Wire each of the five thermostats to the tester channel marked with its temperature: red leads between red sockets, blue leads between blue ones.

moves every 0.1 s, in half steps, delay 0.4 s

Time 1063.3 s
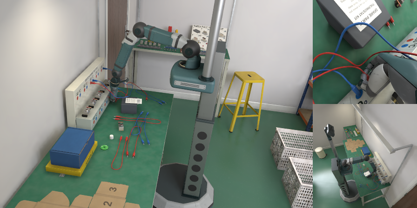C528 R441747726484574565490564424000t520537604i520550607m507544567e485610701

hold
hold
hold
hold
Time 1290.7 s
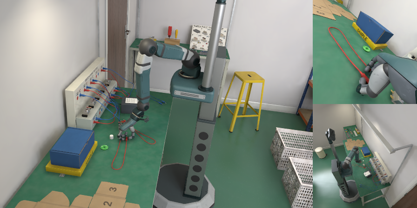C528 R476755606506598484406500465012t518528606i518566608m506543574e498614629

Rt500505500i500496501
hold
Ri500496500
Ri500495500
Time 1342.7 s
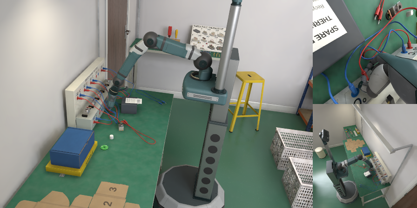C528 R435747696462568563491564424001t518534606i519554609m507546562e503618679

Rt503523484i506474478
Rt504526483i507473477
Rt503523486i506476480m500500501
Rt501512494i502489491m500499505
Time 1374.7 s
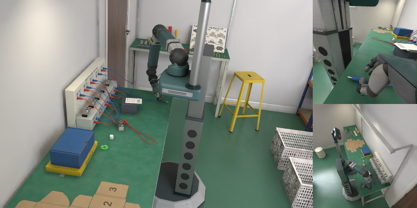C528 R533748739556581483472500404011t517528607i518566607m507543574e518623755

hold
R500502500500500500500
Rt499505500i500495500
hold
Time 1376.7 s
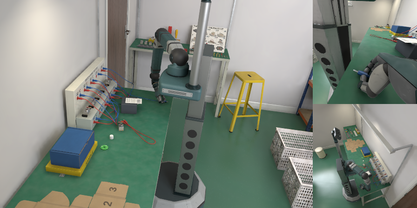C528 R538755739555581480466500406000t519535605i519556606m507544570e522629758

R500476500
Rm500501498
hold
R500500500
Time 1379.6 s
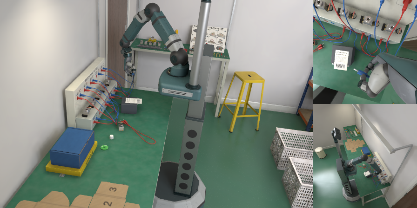C528 R476698734567553448457585531000t519536606i519556608m507545563e502581716

R470484406525570510500t500517490i503484490m500501498
R476494393523570514500t500513493i502488493
R481508385518566517500t501512493
R487524381512562519500t502516490i502486491m500500501
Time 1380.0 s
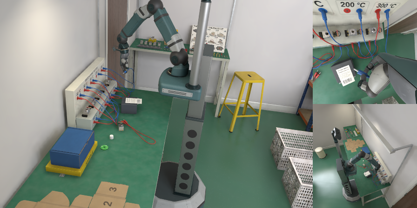C528 R464691722539566436479574564000t519536606i519556608m507545563e506572704

R495540381507556519500t503518488i502483489
R500554387503548520500t503521486i502481487
R503558399498532515500t504523484i504479485
R503552414498512508500t504525482i505477483
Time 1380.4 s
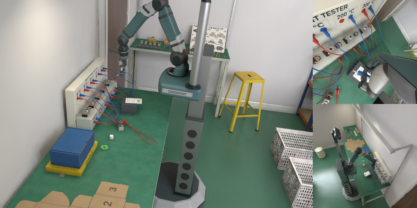C528 R457690701502579438508562578000t517535606i521556608m507546561e513565690

R501544429498496504500t505526481i506477482
R500536443498488501500t504526481
R500524462500490500500
R500510481500494500500t504524482i506478483
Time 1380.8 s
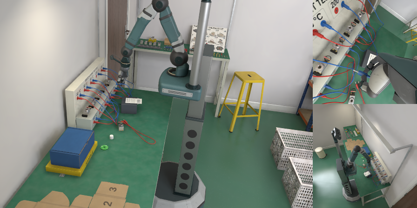C528 R456700678472578445525562575000t517535606i519555608m507546562e511565681

Rt503521486i504481487m500500499
Rt503517489i504484490m500500498
R500500500t502514492i503487492
R494508513499504503500t502512493i502488493m499500500
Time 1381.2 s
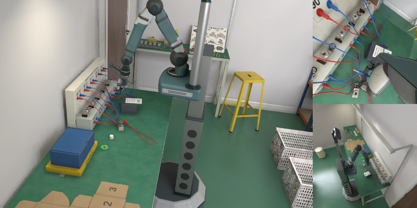C528 R456707666474578443521562575000t517536606i519556607m507546562e504569675

R487522536499512506500t502513493m500500501
R479536558500518507500
R473544571501522509500
R472548569501522509500t503516491i500486491m500499501
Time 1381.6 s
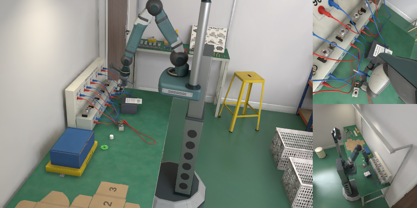C528 R456708666474578443520563575000t518535606i519556608m507546560e504569675

R475552562501518509500t504519489i500483489
R477556547501512509500t504521486i501481486
R481560530501508509500t504523484i505479485
R484562517500504507500t504525482i505477483
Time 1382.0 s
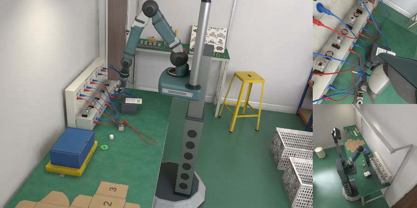C528 R451714675464576446525564573000t517535606i522555608m507546561e497573680

R487562510501502506500t504526481i505477481
R486552500500498504500
R486536481500494504500
R486520466499490503500t504524483i505478483
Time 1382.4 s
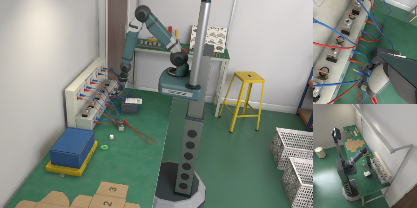C528 R446725685455574450528565571000t518536606i519556608m507545562e487583686

R488512458500488500500t502522486i504479485m500501499
R487512461500490500500t502518490i504482489m500501498
R489518467500492500500t501515493i503486492
R490524476500494500500t502514493i503487492m500501500
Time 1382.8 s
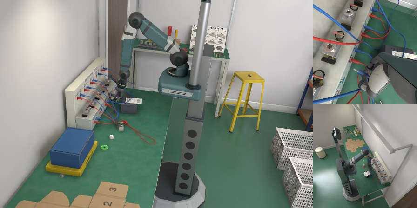C528 R443736684453573450525566571000t518536605i519556607m507545562e479593686

R493530485500496500500m500500501
R495532491
R494532494500498500500
R496524498
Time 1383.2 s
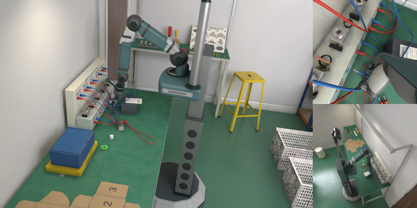C528 R441739676457573447520566573000t518536606i519556608m507546561e476596681

R497512499
hold
hold
hold
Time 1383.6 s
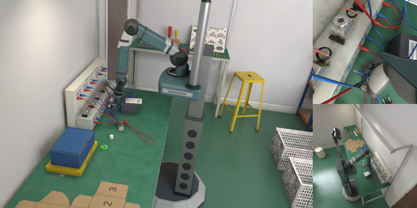C528 R439745674458573446519566573001t517535606i519556608m507546561e472602679

hold
R494500501499504506500
R486502504499508510500
R482502504498508508500
R482500504
R482498504
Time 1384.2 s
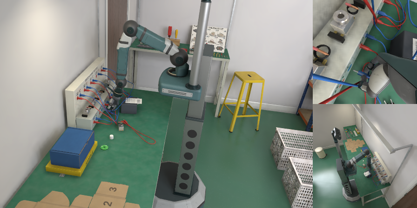C528 R439747674458573446518566573001t518535606i519556608m507546561e472603679

R483500503
R489500502
Rt503517491i504484490m500499501
R496500500t503520488i504482488
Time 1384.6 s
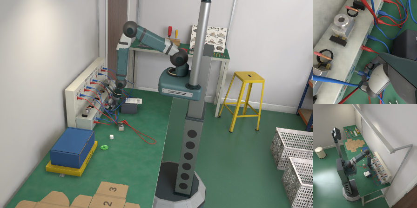C528 R436747674452570447518567572001t517535606i519556608m507546561e471604680

Rt504522486i505480485
Rt504523485i505479485
Rt503517490i503485490m500500503
Rt502505497i501498497m500499506
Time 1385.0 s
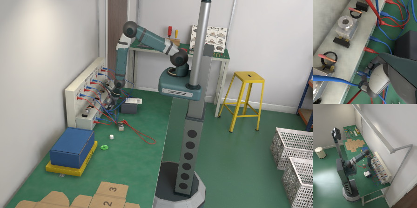C528 R434747675452570447518567572000t517535606i519556608m507546562e471605680

Rt501496501i499507500m500497509
Rt501494501i499508500m500499508
Rt501494501i499507500m500500506
Ri499504500
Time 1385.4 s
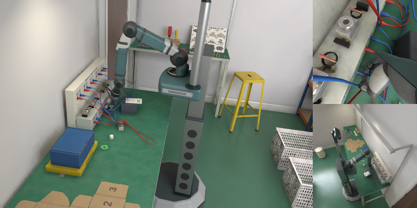C528 R434747675452570447518567572000t517535606i519556608m507545563e471605680

Rt500499500i500501500
R504500500i500499500
R518500496503492505500t500501500
R530500491504486510500
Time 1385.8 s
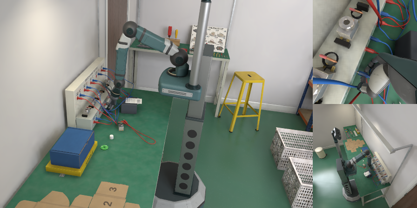C528 R433747675452570447518567572007t518531607i518563608m507543572e471605680

R525500494
R512502497501496502500m500500501
hold
Rm499501501
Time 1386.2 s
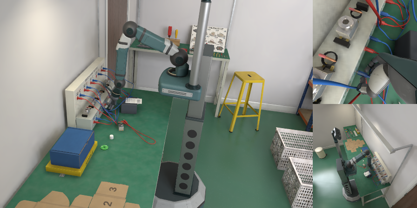C528 R434747675452570446516567573009t518530607i518564608m507543574e471605680

R500500500t499500499
hold
Rt499505500i500495500
hold
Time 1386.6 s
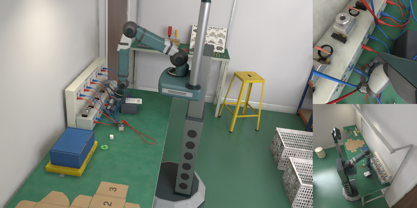C528 R438747674453569445511566574008t518531607i518563608m507543574e471605679

Rt500504500
Ri501495500
Ri501495500
Rt500497500i500495500
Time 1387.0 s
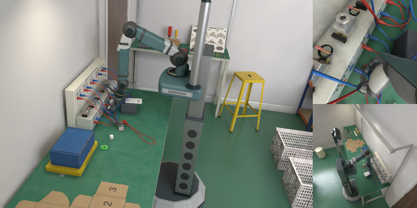C528 R438747674453569445511566574007t517531606i518563608m506544575e471605679

Rt500496500i500495500
Ri500495499
Ri501495499
Ri501495498
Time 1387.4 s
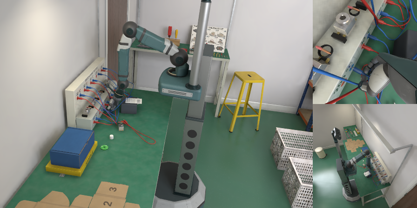C528 R438747674453569445511566574000t517535606i519557608m506544575e471605679

Rt501503499i501497498
Rt501510496i501492495m501500497
Rt502516493i503488491
Rt501513494i501488492
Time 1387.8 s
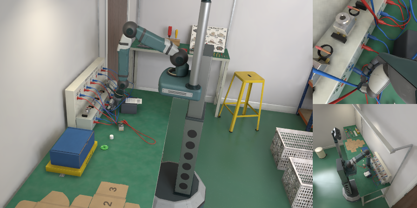C528 R438747674453569445511566574002t517532606i519552608m506544574e471605679

Rt501513494i500488492m500500497
Rt501514493i502486491m500500497
Rm500500497
Rm500500497
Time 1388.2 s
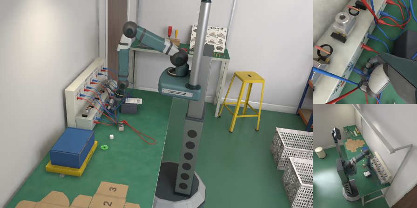C528 R438747674453569445511566574000t518535605i522550607m506544572e471605679

Rt502515493m500500497
Rm500500497
R498500501i503486490m500500497
R489500502m500500497
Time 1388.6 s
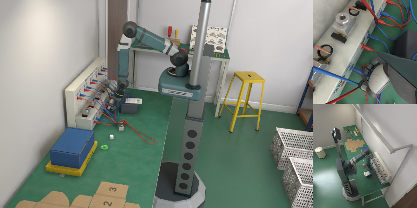C528 R438747674453569445511566574000t518536605i520550607m507544569e471605679

R478498502t502516491i503484488m500500497
R471498502t502517491i504484488m500501498
R463496502
R466496502
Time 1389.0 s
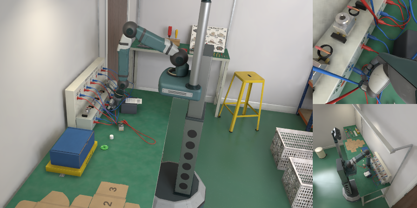C528 R438747674453569445511566574000t518536605i520550607m507544566e471605679

Rt504514493
R475494501
hold
R481494500
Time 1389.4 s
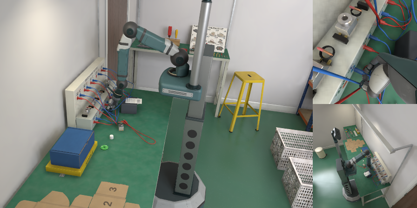C528 R436747674454570445512566574000t516538603i519551608m507545563e471605680

R487494501
R491496501
R497496499
R498496501
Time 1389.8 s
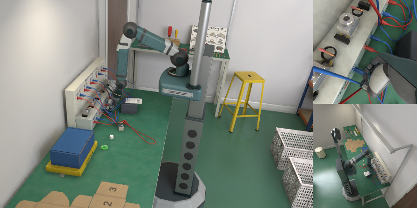C528 R435748674453569445512566574000t515539603i519551608m507545563e471606680

hold
R496496500500500500500
hold
hold
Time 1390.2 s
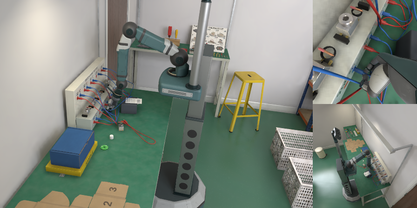C528 R435748674453569445511566574000t516539604i519551608m507545563e471606680

Ri504483486
Rt503509495i503489490m500500502
Rt502498500i500503496m500498506
Rt501490503i498514499m500499507
Rt501489503i498516500m499499509
Rt500488503i498515500
Rt500495501i499506500m500499504
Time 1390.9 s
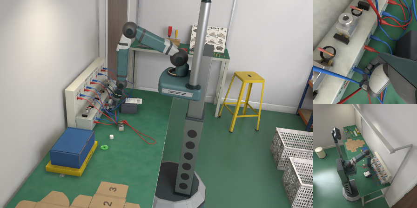C528 R435748674453569445512566574000t516539604i519551609m507545563e471606680

Ri500501500m500500502
Rt500501499
R504500500t501506498i501495499m500501499
R507500500t501511496i502491496m500500497
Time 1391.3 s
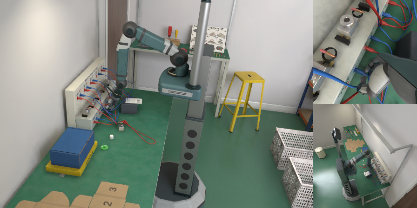C528 R435747674453569445511566574011t517528606i517566608m506543572e471605680

R506500499i501491496
Rt500506498i500495498m500500497
Rt500500501i500500501m500500497
Rm500500497
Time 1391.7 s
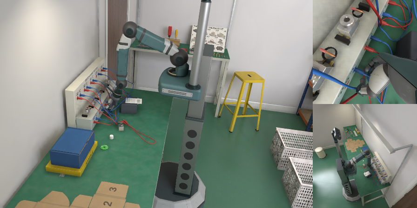C528 R435747674453569445511566574012t517528606i517567607m506543574e471605680

R501498502t500498502i500502502m500500497
R507486507500502500500m500500497
R511470514500504500500m500501498
R512452516t500492502i499505501m500500506
